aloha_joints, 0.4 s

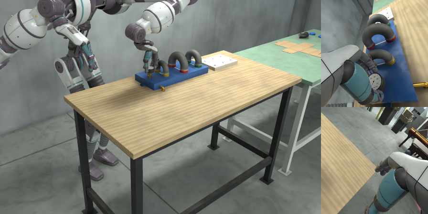R joints 1 62 53 132 74 -92 19, 461 -519 1129, 0 0 -100, 100 0 0, 119, tips 21 -14 152, 30 130 154, 6 130 155. L joints 122 13 -111 119 98 -104 -164, 479 -12 948, 0 -2 -100, 4 -100 2, 48, tips 22 -21 154, 34 -90 154, 9 -90 154. Torso joints 472. Base. Camera 1452 -1443 1640, -47 74 -48, 84 54 2
[2.128, 0.219, -1.941, 2.070, 1.709, -1.810, -2.856, 0.40, 0.022, -0.021, 0.154, 0.034, -0.090, 0.154, 0.009, -0.090, 0.154, 0.024, 1.087, 0.927, 2.306, 1.286, -1.613, 0.324, 1.00, 0.021, -0.014, 0.152, 0.030, 0.130, 0.154, 0.006, 0.130, 0.155, 0.472, 0.000, 0.000, 0.000]

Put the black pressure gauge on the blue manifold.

[2.129, 0.219, -1.942, 2.072, 1.706, -1.810, -2.849, 0.47, 0.021, -0.018, 0.153, 0.034, -0.095, 0.154, 0.009, -0.096, 0.154, 0.025, 1.088, 0.927, 2.307, 1.286, -1.613, 0.325, 1.00, 0.021, -0.014, 0.152, 0.030, 0.130, 0.154, 0.006, 0.130, 0.155, 0.472, 0.000, 0.000, 0.000]
